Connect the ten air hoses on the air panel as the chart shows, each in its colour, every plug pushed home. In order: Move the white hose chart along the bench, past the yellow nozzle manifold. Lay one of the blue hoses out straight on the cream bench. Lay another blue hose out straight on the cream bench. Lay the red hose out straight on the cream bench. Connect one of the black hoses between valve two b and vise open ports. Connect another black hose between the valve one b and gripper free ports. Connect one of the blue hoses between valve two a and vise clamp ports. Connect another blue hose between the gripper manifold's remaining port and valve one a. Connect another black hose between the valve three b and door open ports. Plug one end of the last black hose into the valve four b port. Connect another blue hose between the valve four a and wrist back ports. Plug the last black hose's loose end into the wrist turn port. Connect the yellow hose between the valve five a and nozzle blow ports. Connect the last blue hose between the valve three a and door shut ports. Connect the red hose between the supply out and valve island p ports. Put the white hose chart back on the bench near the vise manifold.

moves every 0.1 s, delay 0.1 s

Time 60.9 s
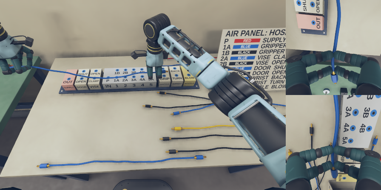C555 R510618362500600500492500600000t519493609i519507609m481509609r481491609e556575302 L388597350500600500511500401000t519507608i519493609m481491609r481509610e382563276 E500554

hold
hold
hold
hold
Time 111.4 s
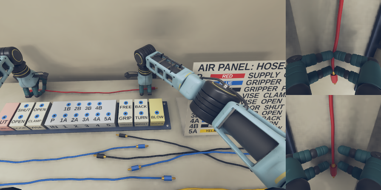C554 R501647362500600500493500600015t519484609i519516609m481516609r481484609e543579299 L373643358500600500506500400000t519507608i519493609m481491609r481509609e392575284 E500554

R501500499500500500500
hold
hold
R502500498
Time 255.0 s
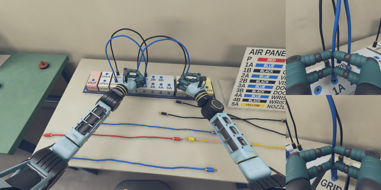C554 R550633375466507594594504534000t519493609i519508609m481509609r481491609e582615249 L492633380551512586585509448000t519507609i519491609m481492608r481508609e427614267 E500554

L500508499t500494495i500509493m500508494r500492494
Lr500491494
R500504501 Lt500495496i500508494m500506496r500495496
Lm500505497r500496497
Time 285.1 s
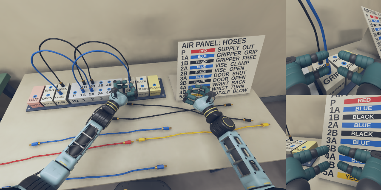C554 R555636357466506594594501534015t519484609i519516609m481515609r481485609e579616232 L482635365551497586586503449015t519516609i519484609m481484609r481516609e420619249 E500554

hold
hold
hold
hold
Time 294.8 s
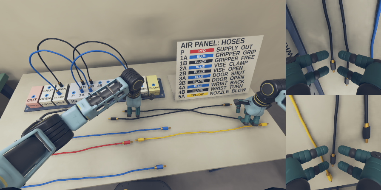C554 R616655328500600500515500599016t519483609i519516609m481516609r481484609e616580253 L488655339500600500493500400016t519516609i519484609m481484609r481516609e431600287 E500554

hold
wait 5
R498507499500503500500 L498509500501496500500
R498516500500506500500 L498517501501492500500
R497523500500506500500 L499523501
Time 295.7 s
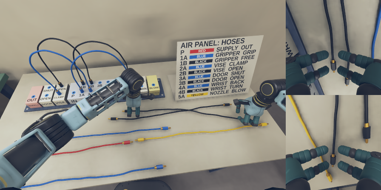C554 R616656328500600500516500599016t519483609i519516609m481516609r481484609e616580254 L488657340500600500495500400016t519516609i519484609m481484609r481516609e431600288 E500554

R498523500 L499523500500495500500
R499519499501502500500 L499520499
R499514498 L499515498
hold
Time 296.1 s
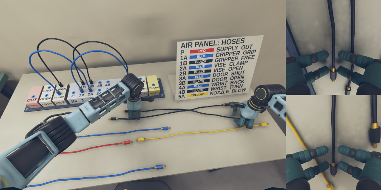C554 R615664328500600500521500598016t519483609i519516609m481516609r481484609e614584255 L487664340500600500501500400016t519516609i519484609m481484609r481516609e433602286 E500554

R499503499
R499501499 L499502499
hold
Ri500501500
hold
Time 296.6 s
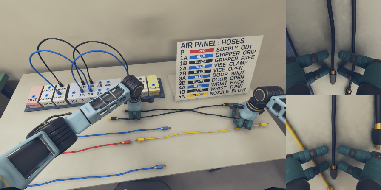C554 R615665328500600500521500598016t519484609i519516609m481516609r481484609e613585255 L488665340500600500501500400015t519516609i519484609m481484609r481516609e434602286 E500554

Rt500505500i500495500m500495500r500504500 Lt500495500i500505500m500505500r500495500
hold
Rr500504501 Lt500495500
Rt500504501i500496501m500496501r500504501 Lt500496501i500504501m500504501r500496501
Rt500504501i500496501m500496501r500504501 Lt500496501i500504501m500504501r500496501
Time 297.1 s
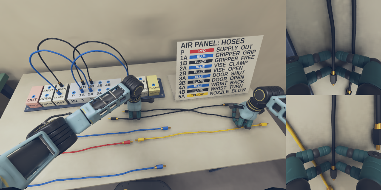C554 R615665328500600500521500598006t519489608i519511609m481512608r481488608e613585255 L488665340500600500501500400005t519510608i519489608m481489608r481511608e434602286 E500554

Rt500505501i500495501m500498501r500504501 Lt500496501i500504501m500499501r500501501
Rt500505500i500495500m500501500r500499500 Lt500495500i500505500
Rt500502499i500499499m500499499r500501499 Lt500499499i500501499m500502499r500499499
Rt500504497i500495496m500494496r500506496 Lt500497497i500506496m500507496r500493496
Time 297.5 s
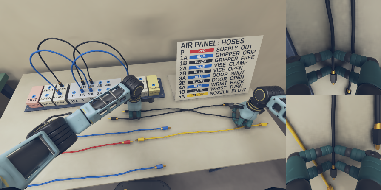C554 R615665328500600501521499598001t519492610i519509610m481511610r481489610e613585256 L488665341500600500501500400001t519507610i519490610m481488610r481511610e434602287 E500554

Rt500506495i500490493m500490494r500510494 Lt500494495i500510493m500511493r500489493
Rt500508494i500488491m500487492r500512492 Lt500492494i500512491m500512491r500488491
Rm500488492 Lm500511492
Li500511492r500489492
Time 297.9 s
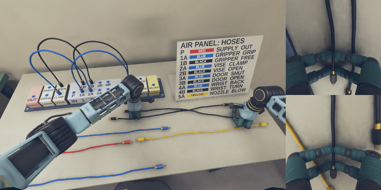C554 R615665328500600501521500598000t519492609i519508609m481509609r481491609e613585255 L488665340500600500501500400000t519507609i519491609m481491609r481509609e434602286 E500554

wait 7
R499498499 L499499500
R499493499 L499494500
R499481499r500511492 L499482500
R499465499t500505496i500492494m500492494r500508494 L499465499t500494495i500509493m500509493r500490493
R498451499t500504498i500494497m500495497r500505497 L500451498t500496497i500506496m500506496r500494496
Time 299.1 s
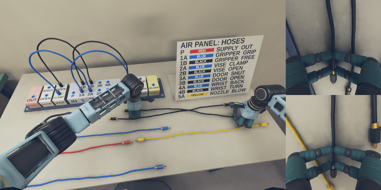C554 R615662328500600500521500598000t519492609i519508609m481509609r481491609e614584254 L487662340500600500501500400000t519507609i519491609m481491609r481509609e433602286 E500554

R497444499t500504497i500494496m500494496r500506496 L500444498i500507495m500507495r500492495
R498451499t500505497i500492495m500493495r500507495 L500452499t500494496i500508494m500509494r500491494
R498469499t500505496i500491494m500491494r500508494 L500469499i500509493m500510493r500490493
R499485499t500506495i500490493m500490493r500510493 Lt500493495i500510493
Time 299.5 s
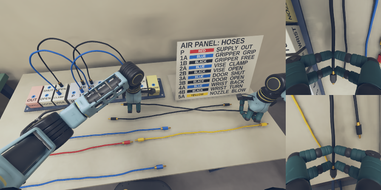C554 R615646328500600501521499598000t519492609i519508609m481510609r481490609e618577252 L488646340500600501501501400000t519507609i519491609m481491609r481509609e431600288 E500554

Ri500489492m500489492
Rt500505497i500493495m500493495r500507495 Lt500496497i500506496m500506496r500493496
Rt500504497i500494496m500495496r500506496 Lt500497498i500505497m500505497r500495497
hold
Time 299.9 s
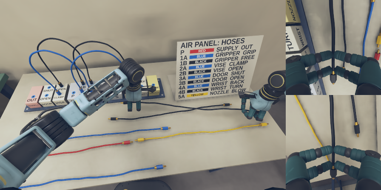C554 R615644328500600500521500598000t519492609i519508609m481509609r481490609e618576252 L488644340500600500501500400000t519507609i519491609m481490609r481509609e431599289 E500554

Rm500494496
hold
R498499499
hold
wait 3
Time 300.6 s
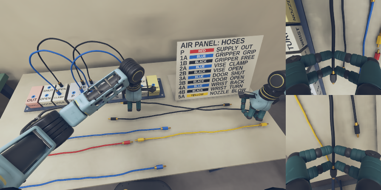C554 R614644328500600500521500598000t519492609i519508609m481510609r481490609e618576252 L488644340500600500501500400000t519508609i519491609m481490609r481510609e431599289 E500554

B500503501
B500511505
B500522511
B500535517
B500546522
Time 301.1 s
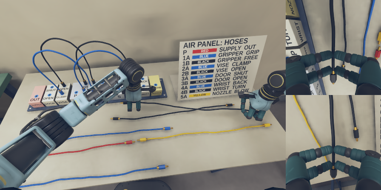C554 R613645328499600500521500598000t519492609i519508609m481510609r481490609e616576252 L487644340499600500501500400000t519508609i519491609m481490609r481510609e429599289 E500554

B499555526
B499561529
B499566531
L500499499 B499569532
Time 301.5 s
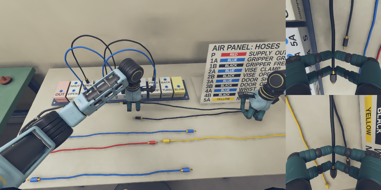C554 R614644328500600500521500598000t519492609i519508609m481510609r481490609e618576252 L487644340500600500501500400000t519508609i519491609m481490609r481510609e431599289 E500554

B499569533
B499566532
B499561529
B499555526
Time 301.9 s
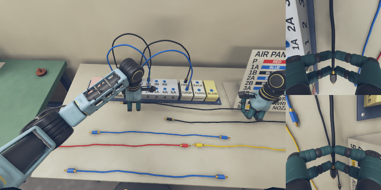C554 R615644328500600500521500598000t519492609i519508609m481510609r481490609e619576252 L488644340500600500501500400000t519508609i519491609m481490609r481510609e432599289 E500554

B499546522
B500536517
B500524511
B500511505
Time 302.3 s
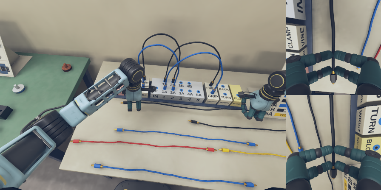C554 R615644328500600500521500598000t519492609i519508609m481510609r481490609e620576252 L489644340500600500501500400000t519508609i519491609m481490609r481510609e433599289 E500554

hold
hold
B500500500
hold
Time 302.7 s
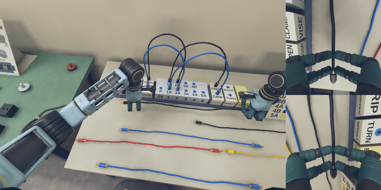C554 R614644328500600500521500598000t519492609i519508609m481510609r481490609e618576252 L488644340500600500501500400000t519508609i519491609m481490609r481510609e431599289 E500554

hold
hold
hold
R500493499503502503500 L500493499503497496500
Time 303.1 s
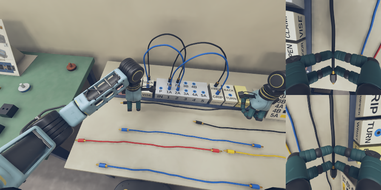C554 R615644328500600500521500598000t519492609i519508609m481510609r481490609e619576252 L488644340500600500501500400000t519508609i519491609m481490609r481510609e432599289 E500554

R498487499506504506500 L499487499506494491500
R495483501511506509500 L496485499510491486500
R493484502514507509500 L495488500513489484500
R490485505517508507500i500493495m500493495 L495490501515488485500t500496497i500506496m500507496r500493496
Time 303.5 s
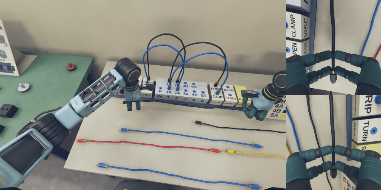C554 R614641328495600506524496597000t519492609i519508609m481510609r481490609e620572249 L488641340507600505506505400000t519508609i519491609m481490609r481510609e427600287 E500554

R487485508518510504500t500505496i500492494m500492494r500508494 L495491503516487486500t500495497i500507495m500508495r500492495
R483483511518511502500t500506496i500491494m500491494r500509494 L495490504517486487500i500506496m500507496r500493496
R479482512518512500500t500507495i500490493m500490493r500510493 L494489505518486487500i500507495m500508495r500492495
R475479515519513500500t500507494i500489491m500489492r500511492 L493488506518485488500t500494496i500509494m500509494r500491494
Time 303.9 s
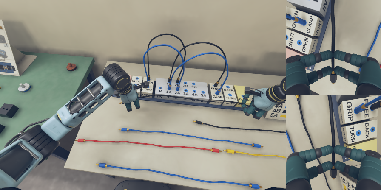C554 R611637331492596525534479591000t519492609i519508609m481510609r481491609e623562244 L487638342521595524522520404000t519507609i519491609m481490609r481509609e419605280 E500554

R472478516519514500500 L493487507517485488500t500494495i500510493m500510492r500490492
R470479517519515501500 L493487508517484488500t500493494i500511492m500511491r500489491
R469481518519515502500 L494487508516484488500
R469483519519515505500 L493488509516484487500
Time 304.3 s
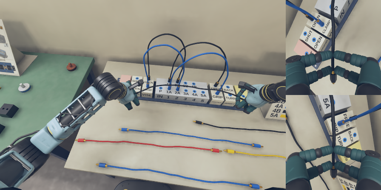C554 R603630337498589545547461579000t519492609i519508609m481509609r481491609e624555243 L485634345527585546541533415000t519507609i519492609m481491609r481509609e414608272 E500554

R469485519520514507500 L493489508515485486500
R470488518520513510500 L493490508515486485500
R470491517520512512500 L493491508514487485500
R472494516520510515500 L494492507512489485500
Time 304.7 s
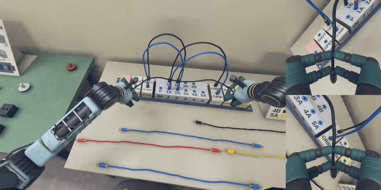C554 R594625344502578563562450560000t519493609i519508609m481509609r481491609e623560244 L484630349530571564560538430000t519507609i519492609m481491609r481509609e412611264 E500554

R473496515519508516500 L494493507511490485500
R474498514518505518500 L495494506510492485500
R475500514518503519500 L495494506510493485500e499505482
R476501513517500520500 L495495506509495485500
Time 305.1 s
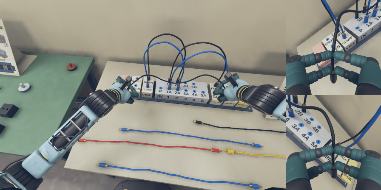C554 R585623350497563578576450543000t519493609i519508609m481509609r481491609e622569243 L482628352532557575574534442000t519507609i519492609m481491609r481509609e412614257 E500554

R478502513516498520500 L495495506509496485500t500494495i500509493m500510493r500490493
R479503512515496520500 L495496507508497485500t500495496i500508494m500509494r500491494
R481503512515495521500 L496497507508497484500t500495497i500507495m500508495r500492495
R481503512514493521500 L497498507507498484500t500496497i500506496m500506495r500493495
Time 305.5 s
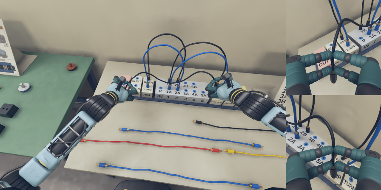C554 R577623355484546588585461535000t519493609i519508609m481509609r481491609e618581240 L481626354537544582582526449000t519507609i519492609m481491609r481509609e412615252 E500554

R482502512513491521500t500507495 L498498507508500484500m500506496r500494496
R483502512511489521500 L499499507508501484500m500507495r500493495
R484502512510487520500 L499499508508502483500t500497498i500505497m500506496r500494496
R485502513508485519500 L501501509507503482500
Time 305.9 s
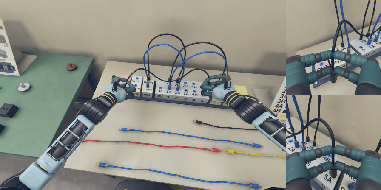C554 R571624360468527591589477539000t519493609i519508609m481509609r481491609e613590240 L481625357543530585586515451000t519507609i519492609m481490609r481509609e413616248 E500554

R487503513507484518500 L503501510508504482500
R487503515505484516500 L506502514508505483500
R485504518504484513500 L509504518507505485500
R480505525502488508500i500490493r500510493 L514506526505504490500
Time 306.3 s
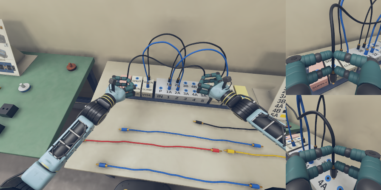C554 R566625365449511585585491552000t519493609i519508609m481509609r481491609e612590249 L482625360551514585586502449000t519507609i519491609m481490609r481509609e413616249 E500554

R475507530t500506496i500491494m500491494r500509494 L519507532t500496497i500506496
R473507533i500490493m500490493r500510493 L521507535t500495497i500507495m500507495r500493495
R474507530t500507495i500489492m500489492r500511492 L521507532t500495496i500508494m500508494r500492494
R481504521 L514504522t500494495i500509493m500510493r500491493
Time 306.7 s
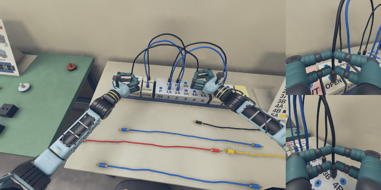C554 R559628373439505579579496561000t519493609i519508609m481509609r481491609e606593261 L488627370555506584584497446000t519507609i519492609m481490609r481509609e418615258 E500554

L508502511i500510493m500510492r500490492
Lt500493495i500511492m500511492r500489492
Rt500505496i500492494m500492494r500508494 L500499499t500495496i500508494m500508494r500492494
Rt500503498i500495497m500495497r500505497 Lt500497498i500505497m500505497r500495497
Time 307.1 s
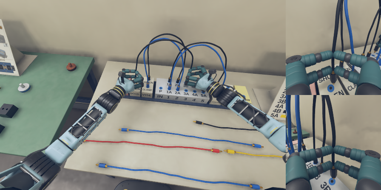C554 R555629379439505579579496561000t519493609i519508609m481509609r481491609e601595266 L492628375555506584584497445000t519507609i519492609m481491609r481509609e422614264 E500554

hold
R499500500499501501500 L498501499501500501500
R499501500498501504500m500494496 L497503498504500503500m500506496
R499503499497500506500i500494496 L496506498506500504500
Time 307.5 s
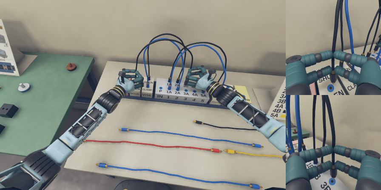C554 R555629379440505580580496560000t519492609i519508609m481510610r481490609e601595266 L492628376555506584584497446000t519507609i519492609m481490610r481509609e422614264 E500554

R499505499498500505500 L497506498
R499506499 L498507499
R499506499 L499506499
R499504499 L499505499
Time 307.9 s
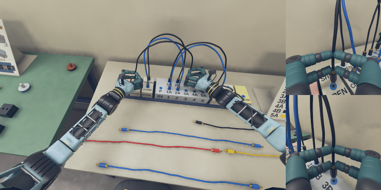C554 R555630379440504580580502560000t519492609i519508609m481510610r481490609e600596267 L491630375554503584584503445000t519507609i519492609m481490609r481509609e423615264 E500554

hold
hold
hold
hold
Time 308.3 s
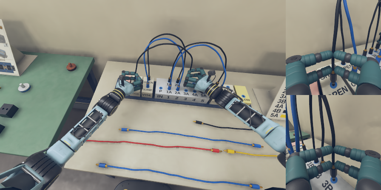C554 R555632379440504580580502560000t519492609i519508609m481510610r481490609e599596267 L491632375554503584584503445000t519507609i519492609m481490610r481509609e423615264 E500554

R500500499 L499500499
R500501499 L499501498
R500503499 L499503498
R499505499 L500505498
R499507499 L500507499
R499508499 L500508499
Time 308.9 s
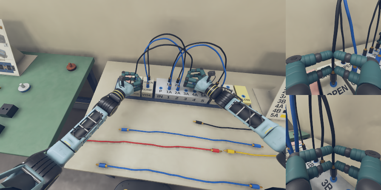C554 R555633379440504580580502560000t519492609i519508609m481510610r481490609e599596267 L491633375554503584584503446000t519507609i519492609m481490610r481509609e424615264 E500554

R499507499 L499507499
Rt500504497r500506495 L499506499t500496497i500506496m500507495r500493495
Rt500505497i500493495m500492495r500507495 Lt500495496i500507495m500508494r500492494
Rt500505496i500492494m500491494r500508494 Lt500494496i500508494m500509494r500491494
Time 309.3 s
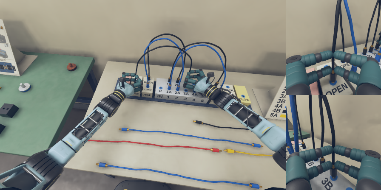C554 R555634380440503580580502560000t519492609i519508609m481510610r481490609e598597269 L491634376554503584584503445000t519507609i519492609m481490609r481509609e424615265 E500554

Rt500506496i500491493m500490493r500509493 Lt500494495i500509493m500510493r500490493
Rt500507495i500490492m500490492r500511492 Lt500493495i500510492m500511492r500489492
Ri500489491m500489491r500511491 Lm500511491
Rt500511491i500483485m500483485r500517485 Lt500489491i500516486m500517485r500483485
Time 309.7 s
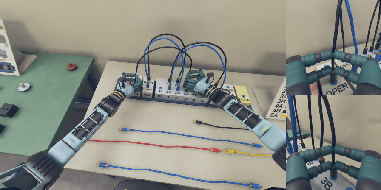C554 R555635380440504580580502560000t519493609i519508609m481509609r481491609e597597269 L491635376554503584584503445000t519507609i519492609m481490609r481509609e424615264 E500554

R500503499t500515485i500478476m500478476r500522476 L500503500t500485485i500522477m500523476r500478476
R500506499t500516484i500478475m500477475r500523475 L500506500t500484484i500522476m500523475r500478475
R500510499i500478475 L500511500r500478475
R500513499t500515485i500478476 L499514500
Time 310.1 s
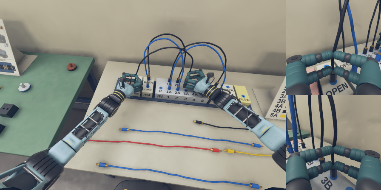C554 R555635380440504580580502560000t519493608i519507608m481508609r481491609e597597269 L491635376554503584584503445000t519507608i519493608m481491609r481508609e425615265 E500554

R500515499m500480477r500522476 L499516499
R499516500m500479477 L499516500t500485485i500521477m500521477r500479477
R499516501 L500516502
R498513502 L501513503i500521476m500522476
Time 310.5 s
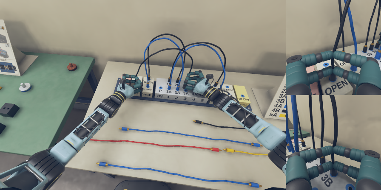C554 R555637381440503580580502560000t519493608i519507608m481507608r481492608e596598271 L491637377554502584584503445000t519507608i519493608m481492608r481507608e426615267 E500554

R498513502 L501513503
R498509502 L501509503
R499502502 L500502502
R499499501 L500499502
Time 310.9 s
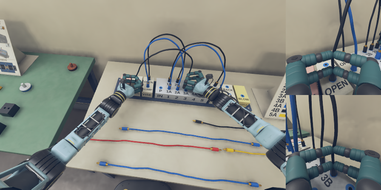C554 R555637381440503580580501560000t519493608i519507608m481507608r481492608e595599273 L491637377555502584584503445000t519507608i519493608m481492608r481507608e426615268 E500554

R499498501
L500499501
hold
hold
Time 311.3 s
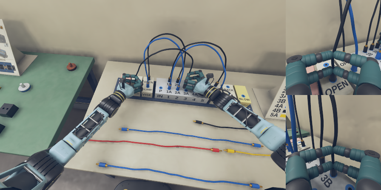C554 R555636380440504580580502560000t519493608i519507608m481507608r481492608e597598269 L491636376554504584584503445000t519507608i519493608m481492608r481507608e425615265 E500554

hold
R499499499t500514487i500480479m500481480r500520479 Lt500486486i500519479m500520479r500481480
Rt500506493i500490489m500490490r500511489 L499499499t500494494i500510490m500511490r500490491
R500499498t500495500i500503499m500504499r500498499 L499499498t500505499i500497499m500498499r500503499
R502499495t500491501i500508501m500509501r500492501 L497499495t500509501i500492501m500492501r500509502
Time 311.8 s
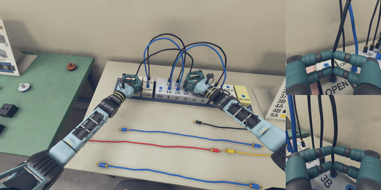C554 R555636379440504580580502560000t519493608i519507608m481507608r481492608e597598269 L491636375554504584584503445000t519507608i519493608m481492608r481507608e425615264 E500554

R512499483t500491502i500509501m500509502r500492501 L490499483t500509501i500491501m500492501r500509502
R522498470 L481498469i500493501m500493501
R530497459t500499500i500503500m500503500 L474496458t500502500i500497500m500497500r500503500
R533497454r500499500 L472495455m500499500
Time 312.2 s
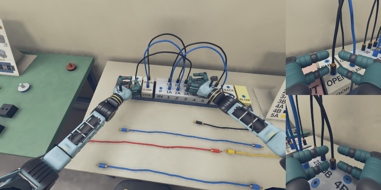C554 R559636373440504580580502560016t519484609i519516609m481516609r481484609e600597264 L487636369554504584584503446016t519517609i519484609m481484609r481516609e422616259 E500554

R534497453r500501500 L479496467t500499500m500501500
R533498456m500499500r500501500 L488498482r500499500
R524498468
hold
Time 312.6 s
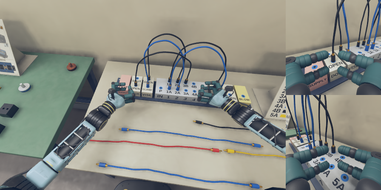C554 R570636359440504580580502560015t519484609i519516609m481516609r481484609e610592253 L481635360554504584584503446016t519516609i519484609m481484609r481516609e414616250 E500554

hold
L499500499
hold
hold
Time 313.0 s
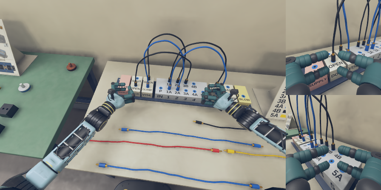C554 R572635357440504580580502560015t519484609i519516609m481515609r481484609e612590249 L481635360554503584584503445016t519516609i519484609m481484609r481515609e414616249 E500554

B500498499
B499491498
B498480495
B496469493
